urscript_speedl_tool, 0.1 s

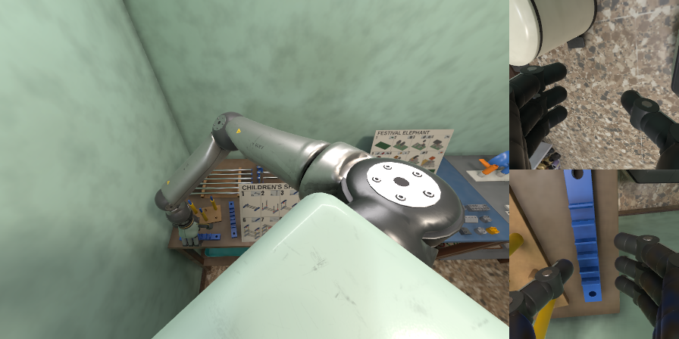R -255 768 238, 0 100 -2, 0 -2 -100, 38, tips 0 -29 145, 23 27 147, 0 27 146, -23 27 147. L -74 1093 -468, 2 91 -41, 25 39 89, 50, tips 0 34 145, 23 -33 147, 0 -33 147, -23 -33 147. Base. Head -41 52. Camera 1616, 0 78 62, 100 0 0

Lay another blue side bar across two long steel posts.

speedl(in_tool([0.000, 0.000, 0.000, 0.00, 0.00, 0.00]), a=5) # right
rq_move(179) # right
set_thumb([0.000, 0.000, 0.000]) # right
set_index([0.000, 0.000, 0.000]) # right
set_middle([0.000, 0.000, 0.000]) # right
set_ring([0.000, 0.000, 0.000]) # right
speedl(in_tool([0.000, 0.000, 0.000, 0.00, 0.00, 0.00]), a=5) # left
rq_move(154) # left
set_thumb([0.000, 0.000, 0.000]) # left
set_index([0.000, 0.000, 0.000]) # left
set_middle([0.000, 0.000, 0.000]) # left
set_ring([0.000, 0.000, 0.000]) # left
set_base([0.000, 0.000, 0.00])
set_head([0.00, 0.00])
